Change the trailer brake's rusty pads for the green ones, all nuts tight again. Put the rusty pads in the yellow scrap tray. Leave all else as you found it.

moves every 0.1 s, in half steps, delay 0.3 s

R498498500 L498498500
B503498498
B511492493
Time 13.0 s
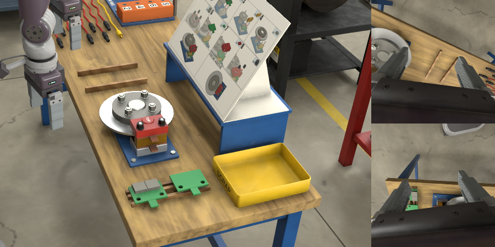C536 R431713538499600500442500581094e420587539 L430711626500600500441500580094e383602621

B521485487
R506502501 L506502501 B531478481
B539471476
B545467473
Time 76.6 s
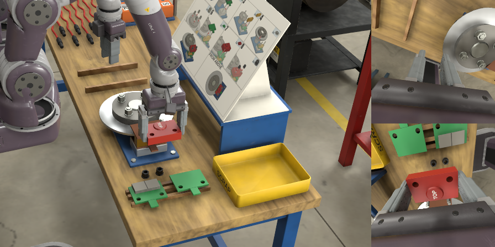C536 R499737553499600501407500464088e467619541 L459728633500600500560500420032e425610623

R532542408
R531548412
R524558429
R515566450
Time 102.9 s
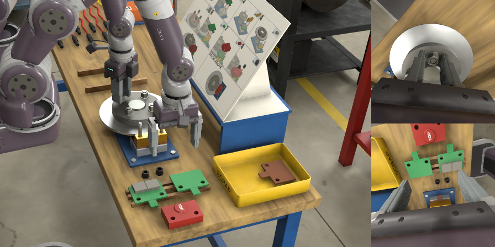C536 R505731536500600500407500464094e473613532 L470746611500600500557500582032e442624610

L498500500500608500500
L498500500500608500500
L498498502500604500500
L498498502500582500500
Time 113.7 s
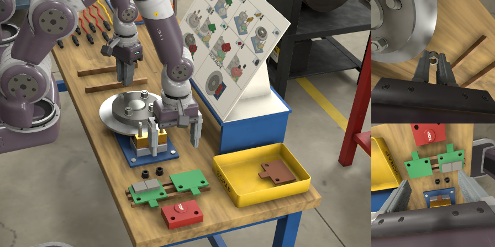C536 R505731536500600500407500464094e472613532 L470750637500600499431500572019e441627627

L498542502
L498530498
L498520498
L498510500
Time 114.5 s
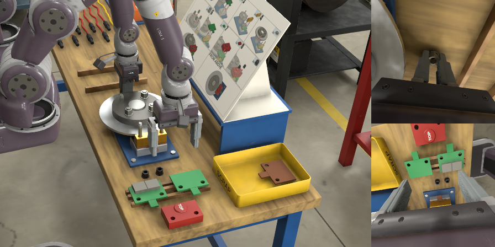C536 R505731536500600500407500464094e472612532 L470766641500600500462500593019e449642633

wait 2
L498484500
L498468500500504500500
L498448498500522500500
L499432496500546500500
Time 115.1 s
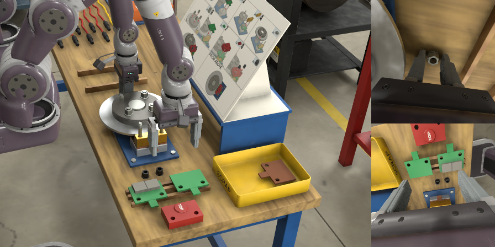C536 R505731536500600500407500464094e472613532 L470766641500600500462500593032e449643633

L501424492500574502500
L506426485500596502500
L514432476500606500500
L519438466500608500500
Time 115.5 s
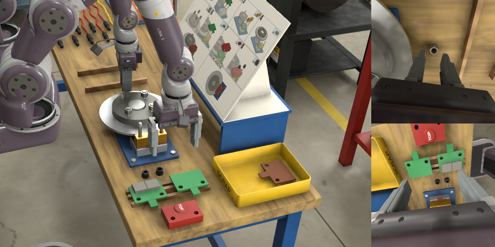C536 R505731536500600500407500464094e472612532 L470754640500600500487500599032e445633631

L520444456500608502500
L525452451500606502500
L530462444500606500500
L531470440500608500500
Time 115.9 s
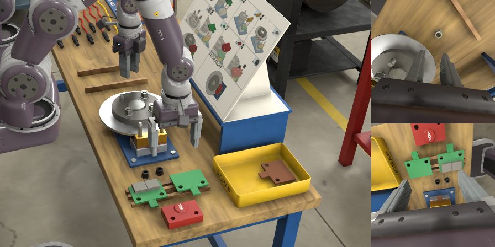C536 R505731536500600500407500464094e473613532 L474739634500600500562500578032e438623625

L531482438498606502500
L533490436498606502500
L536500434498606500500
L535508436498604500500
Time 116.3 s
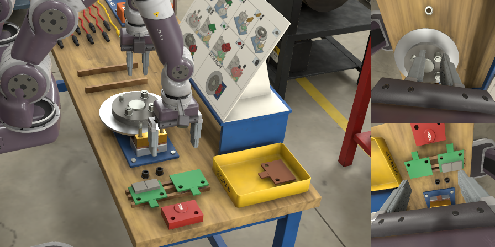C536 R505731536500600500407500464094e473613532 L480731621500600501600500507032e437619617

L528520443498600500500
L523528455498588500500
L514526470498564498500
L506518485498540498500
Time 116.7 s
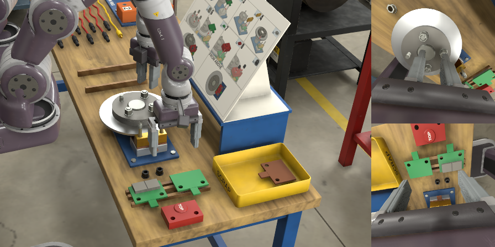C536 R505731536500600500407500464094e472613532 L488732607499600501574501433032e441622609

L501508494498520500500
hold
hold
hold
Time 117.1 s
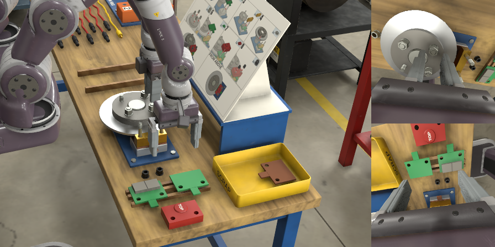C536 R505731536500600500407500464094e472612532 L491737601499600501538501408032e446627605

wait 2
L498500502
hold
L498498502
hold
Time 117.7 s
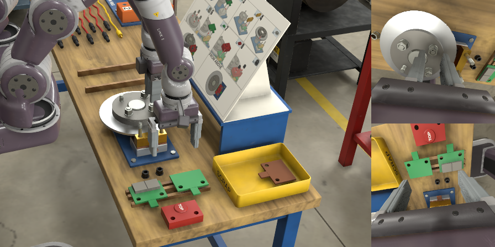C536 R505731536500600500407500464094e472613532 L492737601499600500538500407032e446627605

hold
L496506501500496498500
L496516501500490498500
L496526499500488500500
L498532500500488500500
L498528502
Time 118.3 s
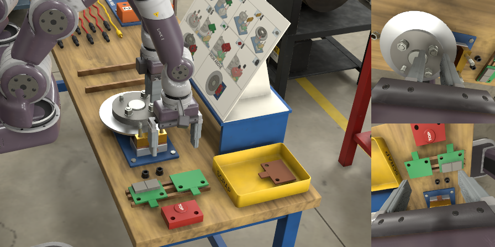C536 R505731536500600500407500464094e472613532 L492738601500600500538500408032e446628605

L498518502
L498510502
hold
hold
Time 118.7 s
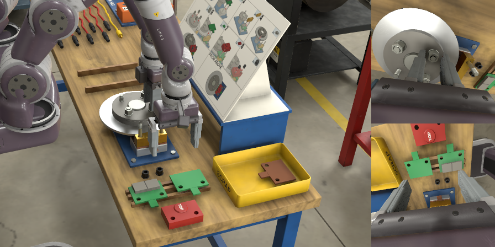C536 R505731536500600500407500464094e472613532 L491745601500600500546500411032e449632605

L496498499500500500469
hold
L498500502
hold
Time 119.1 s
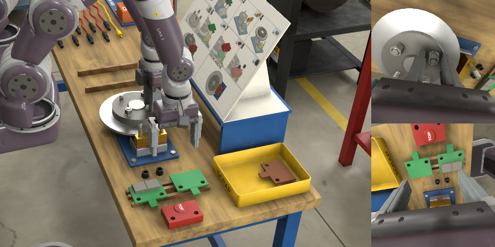C536 R505731536500600500407500464094e472612532 L491746601500600500546500411032e449633605

hold
hold
L498500502500456498500
L498500502500414498500
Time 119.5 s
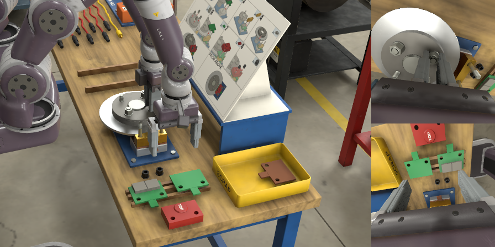C536 R505731536500600500407500464094e472612532 L491746601500600500546501411019e449633605

L498500502500402498500
L498500502500398498500
L498500502500396500500
L498500502500398500500
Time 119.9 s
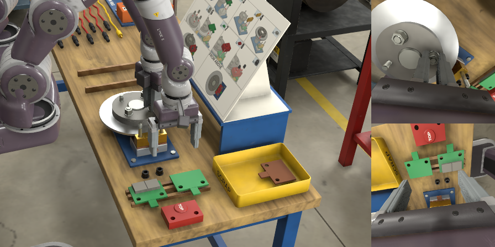C536 R505731536500600500407500464094e473613532 L491746601500600500572500430019e449633605

L498500502500398498500
L498500502500400498500
Re498500500 L498500502500400500500e506496499
L496498501500400500500
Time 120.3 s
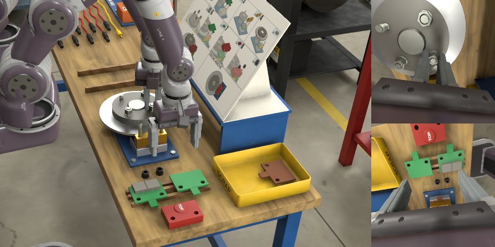C536 R505731536500600500407500464094e472613532 L491746601500600500599500512019e449633605

L496498501500398500500
L496498501500398500500
L496498501500398500500
L496498501500400500500
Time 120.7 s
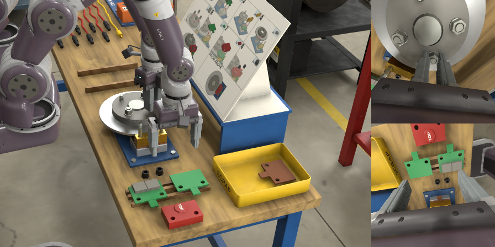C536 R505732536500600500407500464094e472613532 L492746601500600500563500578019e450632605

L496498501502398500500
L496498501502398500500
L496498501500398498500
L496498501500398498500
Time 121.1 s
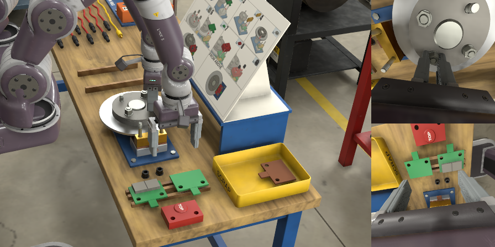C536 R505731536500600500407500464094e472613532 L492746601500600500490500599019e450632605

L496498499500400500500
L496498499500400500500
L496498499500400500500
L496498499500398500500
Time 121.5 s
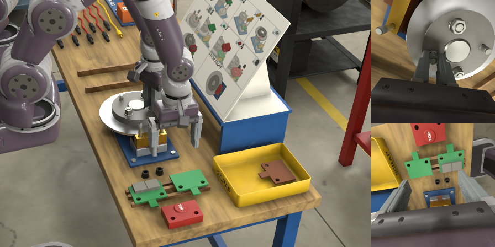C536 R505732536500600500407500464094e472613532 L492746601500600500422500563019e450632605

L496498499500398500500
L496498499500400500500
L498498500500400500500
L498498500500398500500
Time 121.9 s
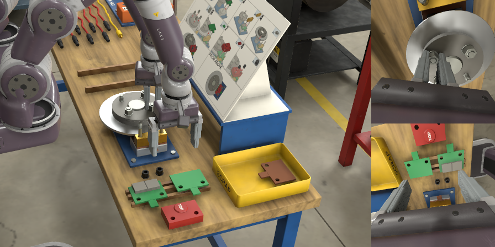C536 R505731536500600500407500464094e472613532 L491746601500600500401500489019e450632605

L498498500500398500500
L498498500502406500513
L498498500502446500500
L498500500500492498500
